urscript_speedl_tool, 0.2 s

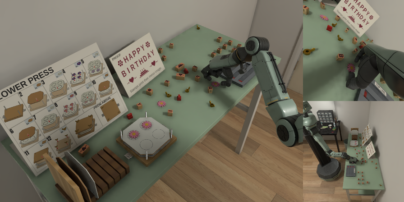R 283 815 973, 1 100 5, -85 -2 52, 26, tips 22 25 129, 22 88 131, 8 52 89, -13 49 80. Base. Camera 823, -1 69 72, 100 1 0

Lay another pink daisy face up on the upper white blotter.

speedl(in_tool([0.005, 0.004, 0.048, 0.00, 0.00, 0.00]), a=5)
rq_move(196)
set_thumb([0.000, 0.000, 0.000])
set_index([0.000, 0.000, 0.000])
set_middle([0.000, 0.000, 0.000])
set_ring([0.000, 0.000, 0.000])
set_base([0.000, 0.000, 0.00])
